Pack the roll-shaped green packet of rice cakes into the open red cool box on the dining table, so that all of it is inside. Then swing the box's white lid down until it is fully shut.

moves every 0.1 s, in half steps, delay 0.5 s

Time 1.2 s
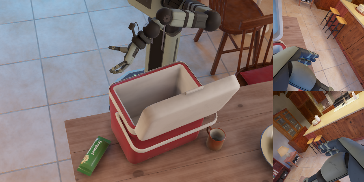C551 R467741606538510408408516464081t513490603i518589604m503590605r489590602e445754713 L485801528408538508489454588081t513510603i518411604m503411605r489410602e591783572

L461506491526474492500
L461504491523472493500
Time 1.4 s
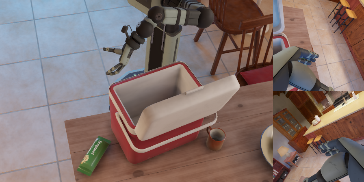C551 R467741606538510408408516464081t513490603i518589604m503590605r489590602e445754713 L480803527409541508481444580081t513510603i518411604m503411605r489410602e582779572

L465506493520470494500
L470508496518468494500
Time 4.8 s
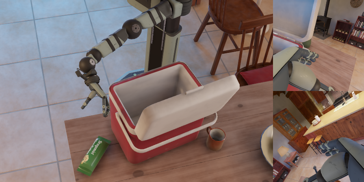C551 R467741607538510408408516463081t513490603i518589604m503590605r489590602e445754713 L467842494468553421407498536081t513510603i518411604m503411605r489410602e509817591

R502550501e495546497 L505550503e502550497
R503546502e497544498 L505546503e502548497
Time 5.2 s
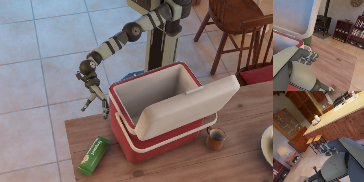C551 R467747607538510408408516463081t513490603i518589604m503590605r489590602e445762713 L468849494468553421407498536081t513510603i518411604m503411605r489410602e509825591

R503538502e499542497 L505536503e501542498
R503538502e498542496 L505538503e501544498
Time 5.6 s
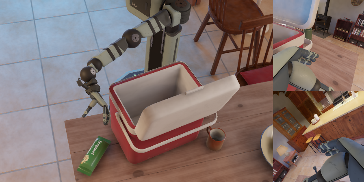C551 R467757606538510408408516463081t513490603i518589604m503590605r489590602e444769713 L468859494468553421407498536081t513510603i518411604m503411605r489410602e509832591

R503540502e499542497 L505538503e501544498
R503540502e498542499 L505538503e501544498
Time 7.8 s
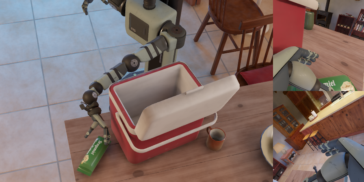C551 R467798607538510408408516463081t513490603i518589604m503590605r489590602e445812713 L468900494468553421407498536081t513510603i518411604m503411605r489410602e509874591

L507558504
L506544506503502502500
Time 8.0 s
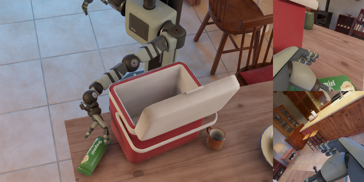C551 R467798607538510408408516463081t513490603i518589604m503590605r489590602e445812713 L468900494468553421407499537081t513510603i518411604m503411605r489410602e509874591

L504524505
L505506503
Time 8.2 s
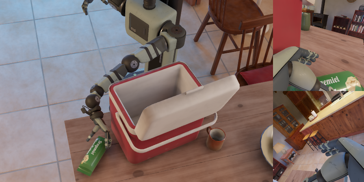C551 R467798607538510408408516463081t513490603i518589604m503590605r489590602e445812713 L469908493467554423409505542081t513510603i518411604m503411605r489410602e509876592

hold
hold
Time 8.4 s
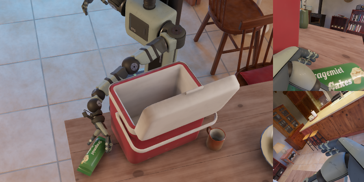C551 R467798606538510408408516463081t513490603i518589604m503590605r489590602e445812713 L470917493465554424411505544081t513510603i518411604m503411605r489410602e509882592

hold
hold
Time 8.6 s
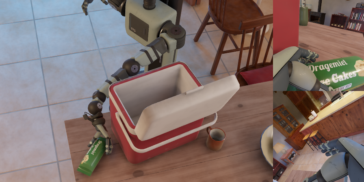C551 R467798606538510408408516463081t513490603i518589604m503590605r489590602e445812713 L470920493464555424411504545081t513510603i518411604m503411605r489410602e510883592

L501502505i500503501m500503500r500504500
L500508504501502498500i500505501m500505500r500505500
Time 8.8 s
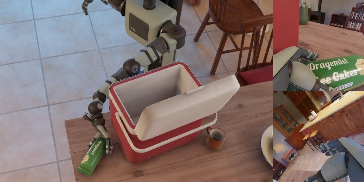C551 R467798607538510408408516463081t513490603i518589604m503590605r489590602e445812713 L470920493464555424411504545081t513510603i518411604m503411605r489410602e510883591

L500508504m500505500r500505500
L502504504502500501500i500505500m500505500r500505500
L504504505i500505500m500505500r500505500
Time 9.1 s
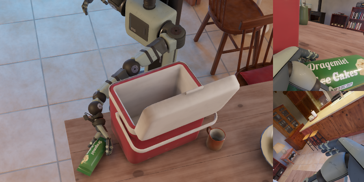C551 R467798607538510408408516463081t513490603i518589604m503590605r489590602e445812713 L470920493464555424411504545081t513510603i518411604m503411605r489410602e510883591

Li500505500m500505500r500505500
Li500505500m500505500r500505500
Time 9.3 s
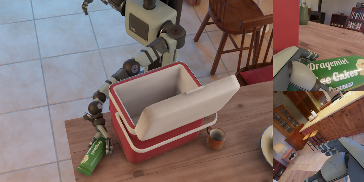C551 R467798607538510408408516463081t513490603i518589604m503590605r489590602e445812713 L470921493464555425411504545081t513510603i518413605m503412605r490412602e510884591

Li500505500m500505500r500505500
Li500505500m500505500r500505500
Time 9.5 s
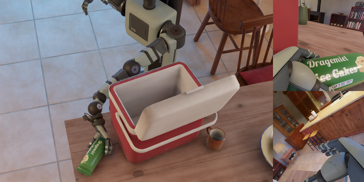C551 R467798607538510408408516463081t513490603i518589604m503590605r489590602e445812713 L469921493464556425411504546081t513510603i518416605m503415605r490415602e510884591

Li500505500m500505500r500505500
Li500505500m500505500r500505500
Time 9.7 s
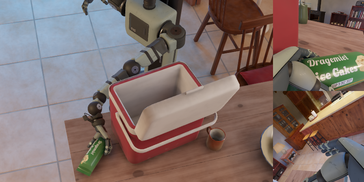C551 R467798607538510408408516463081t513490603i518589604m503590605r489590602e445812713 L469922494464556425411503545080t513511603i518419605m503418605r490418602e511885591

Li500499500m500505500r500505500
R502496501 L503496502i500499500m500502500r500505500
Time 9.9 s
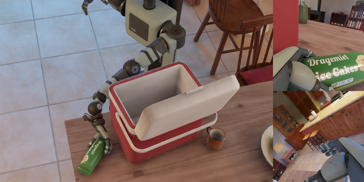C551 R467798607538510408408516463081t513490603i518589604m503590605r489590602e445812713 L469922494464556425411503545077t513511603i518422605m503421605r490421602e510885591

R502490501e499492497 L503490502t499493502i500503500e504498498
R503480502e499482497 L503480502t500487503i500508500m500502500e504488498
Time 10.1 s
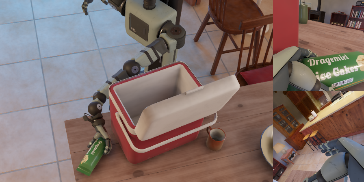C551 R467798607538510408408516463081t513490603i518589604m503590605r489590602e445812713 L469922494464556425411503545074t513511603i518425605m504424605r490424602e510885591

R503470502e498472496 L503466502t501483504i500510500m500504500r500502500e503474499
R503462502e498464496 L502454504t501487503m500505499r500504500e500464500
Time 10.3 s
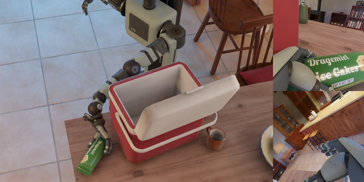C551 R467798607538510408408516463081t513490603i518589604m503590605r489590602e445812713 L469922494464556425411503545071t513511603i518427605m504427605r490428602e510885591

R502454504e499458497 L503444507t501487502i500511499m500509498e497454501
R502446504e502456497 L504438505t503488502e496448502
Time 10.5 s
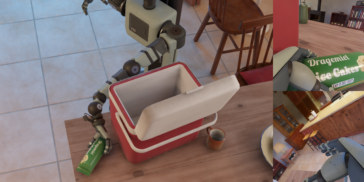C551 R467798607538510408408516463081t513490603i518589604m503590605r489590602e445812713 L469922494464556425411503545072t513511603i518426605m504428605r490430602e510884591

R502452504e500458496 L504444505m501508499e497454501
R503456502e499460497 L504450505r500505499e500460500
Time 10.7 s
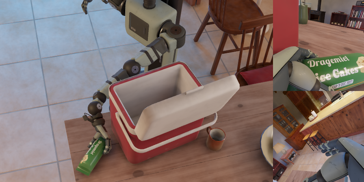C551 R467796606538510408408516464081t513490603i518589604m503590605r489590602e445810713 L469921493464556426411503545066t512507604i518428605m503427605r489431602e511883591

R503458502e498460496 L504454505e500460500
R503458502e498460496 L505452503e500460500
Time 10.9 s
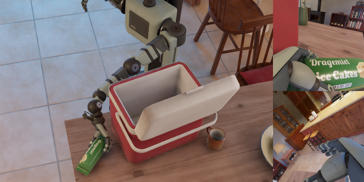C551 R467792606538510408408516463081t513490603i518589604m503590605r489590602e445806713 L469916493464556426411503545063t511504605i518429606m503427606r489430602e511879591

R502460504e497462498 L504456505e503464499
R502458504e497462498 L504454505e503464499
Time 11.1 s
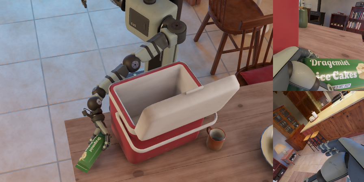C551 R467786606538510408408516463081t513490603i518589604m503590605r489590602e445801713 L469910493464556426411503545060t511502605i518431606m503429605r489432602e510873592

R502460504e497462498 L504456505e503464499
R503460502e498460496 L505454503t504489502m500505499e501462498
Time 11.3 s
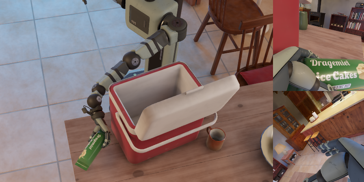C551 R467781606538510408408516463081t513490603i518589604m503590605r489590602e446796713 L469905494464556426411503545059t512503605i517432605m503430605r489433602e510868592

R503460502e498460496 L504456505e503464499
R503458502e498460496 L504454505e503464499
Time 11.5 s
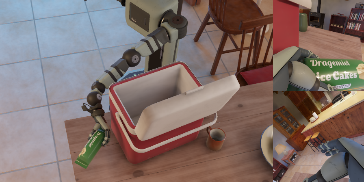C551 R467777606538510408408516463081t513490603i518589604m503590605r489590602e446791713 L469901493464556426411503546059t512503605i517432605m503431605r489433602e510863592

R502456504e498460496 L504452505e501462498
R502456504e498460496 L504452505e501460498
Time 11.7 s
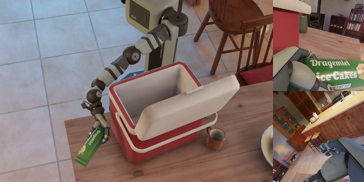C551 R467772606538510408408516463081t513490603i518589604m503590605r489590602e446787713 L469896493464556426411503545059t512503605i517432605m503431605r489433602e510859592

R502458504e497460498 L506454506e501462498
R502458504e498460496 L506452506e501462498
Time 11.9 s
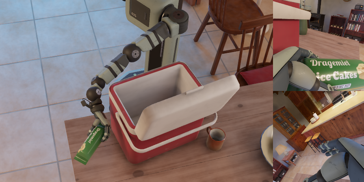C551 R467768606538510408408516463081t513490603i518589604m503590605r489590602e446782713 L469892493464556425411503545059t512503605i517432605m503431605r489433602e510854592

R502458504e498462496 L504454505e501462498
R503460502e498462496 L504456505e501464498
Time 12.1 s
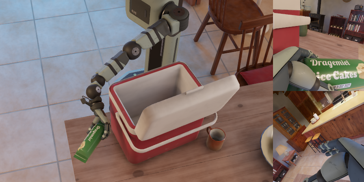C551 R467763606538510408408516463081t513490603i518589604m503590605r489590602e446778713 L469887493464556426411503545059t512503605i517432605m503431605r489433602e510850592

R503462502e498462496 L506458506t503490501i499508499r500503500e503466499
R502460504e497462498 L505456503e503464499
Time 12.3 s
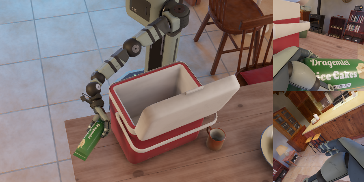C551 R467758606538510408408516463081t513490603i518589604m503590605r489590602e446773713 L469882493464556426411503545059t513503605i517432605m503431605r489433602e510845592

R502458504e497462498 L505456503e503464499
R502464504e495464497 L506460506t503488501i500509499m501506499r501503500e504468498
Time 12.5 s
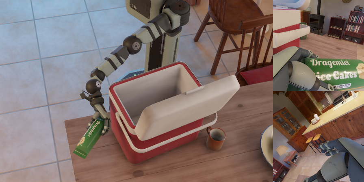C551 R467753606538510408408516463081t513490603i518589604m503590605r489590602e445767713 L469877493464556425411503545059t513503605i517432605m503431605r489433602e510838592

R502474504e492468498 L505470508e507478497
R502484504e495480497 L504480505e507490497
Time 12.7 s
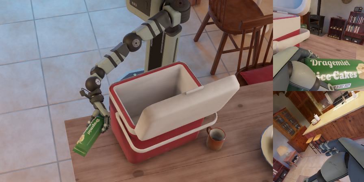C551 R467750606538510408408516463081t513490603i518589604m503590605r489590602e446764713 L469874493464556426411503545059t513503605i517432605m503431605r489433602e510836592

L504490505e504500498
Le501502498
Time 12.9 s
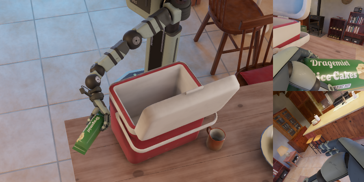C551 R467744606538510408408516463081t513490603i518589604m503590605r489590602e445758713 L469868493464556425411503545058t513503605i516433605m503432605r489434602e510830592

R503496502
hold
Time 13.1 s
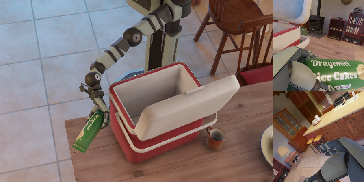C551 R467741606538510408408516463081t513490603i518589604m503590605r489590602e445756713 L469865493464556426411503545058t513503605i516433605m503432605r489434602e510828592

Lt502486502i501507499r500502500
L505490503498502499500
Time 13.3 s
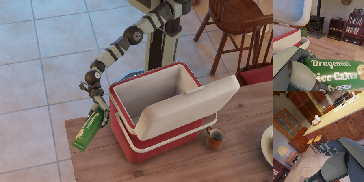C551 R467740606538510408408516463081t513490603i518589604m503590605r489590602e445753713 L469864493464556426411503546058t513503605i516434605m503433605r490435602e511826591

L505476491499508497500
L507458476500516496500
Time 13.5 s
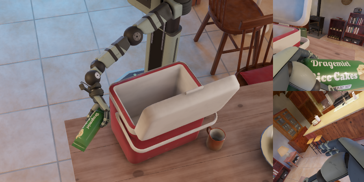C551 R467740606538510408408516463081t513490603i518589604m503590605r489590602e445753713 L469864493464556426411503545058t513503605i516434605m503433605r490435602e511827591

L515438460501524494500
L522422452502530497500
